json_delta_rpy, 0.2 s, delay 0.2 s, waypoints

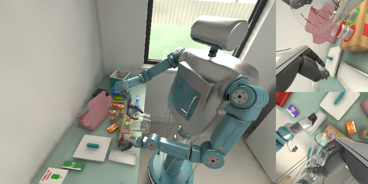R 369 -69 237, -75 48 -45, 48 -7 -88, 42, tips 15 19 125, 21 75 125, 4 76 124. L 511 44 102, 59 1 -80, -54 74 -39, 6, tips 15 -32 124, 16 -62 125, 6 -44 74. Base. Camera 568 497 837, -25 -78 -57, -96 28 4

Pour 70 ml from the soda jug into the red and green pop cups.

{"right": {"position": {"x": -1.2, "y": -0.6, "z": -3.2}, "rotation": {"roll": -0.5, "pitch": -0.4, "yaw": 0.1}, "grip": 0.29, "thumb": {"thumb_x": 2.9, "thumb_y": 30.0, "thumb_z": -8.1}, "index": {"index_x": -0.2, "index_y": -15.1, "index_z": -3.1}, "middle": {"middle_x": 0.2, "middle_y": -9.4, "middle_z": -2.0}}, "left": {"position": {"x": -0.2, "y": 0.3, "z": -0.4}, "rotation": {"roll": 0.3, "pitch": 0.3, "yaw": -0.3}, "thumb": {"thumb_x": 0.1, "thumb_y": 0.3, "thumb_z": 0.1}, "index": {"index_x": -0.1, "index_y": -0.2, "index_z": 0.0}, "middle": {"middle_x": -0.1, "middle_y": 0.7, "middle_z": -0.3}}, "base": {"forward": 0.1, "left": -0.6, "turn_left": 0.0}}
